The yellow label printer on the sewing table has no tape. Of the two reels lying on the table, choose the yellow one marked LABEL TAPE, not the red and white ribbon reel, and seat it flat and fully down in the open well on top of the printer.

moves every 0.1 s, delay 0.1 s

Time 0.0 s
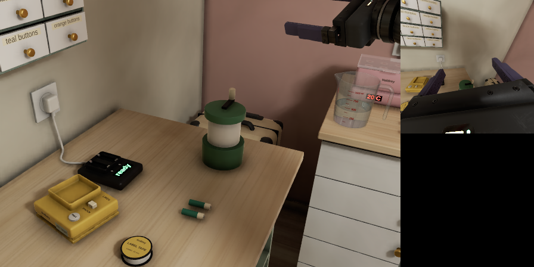C529 R548535431429507570563463568110e589469343

hold
R494503499
R486508497499499499500
R476516493497497498500
R468522490496496497500
R463528488494494497500
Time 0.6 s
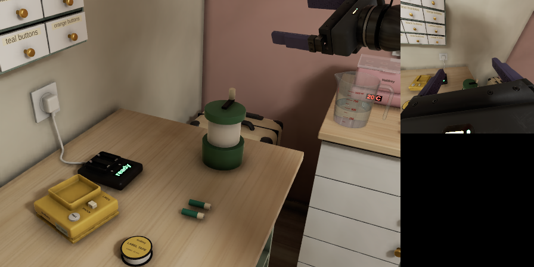C529 R540540429427510568561464571110e587469345

R460532485493493496500
R460535482492492495500
R461536480491491494494
R463537479491491494500
R465538478491491494495
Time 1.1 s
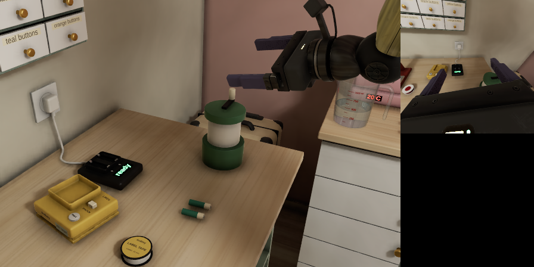C529 R517560418419528552545471585104e572474354

R467540477490490494500
R468540477490490494496
R469541477490490494500
R470541475490490494495e475518517
R472542475490491494500
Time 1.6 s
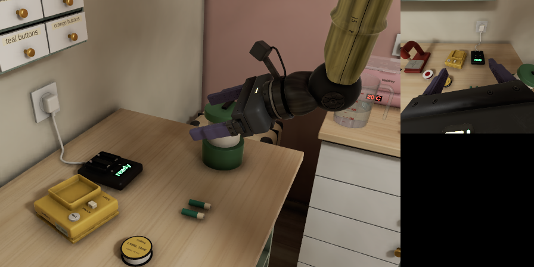C529 R500583405416545530525483595090e557483363

R474542476491491494496
R474542476492491494500
R475543476492492495500
R476543477493493496500
R477544479494494496500
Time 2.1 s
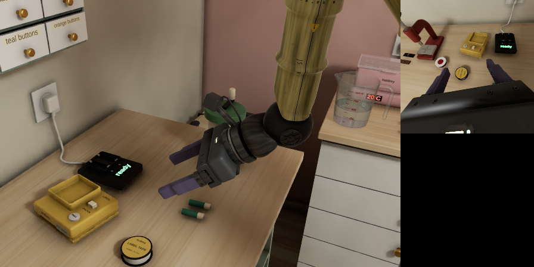C529 R487604393417555511510496599086e544494369

R479541482496496497500
R483535487
R487526492
R491518496
R494511499
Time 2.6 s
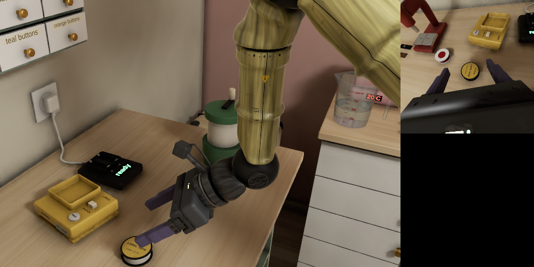C529 R477622386419559504505500600086e529510373

R497505500
R499501500
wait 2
R500500500
R497505501
R493511501500500500496
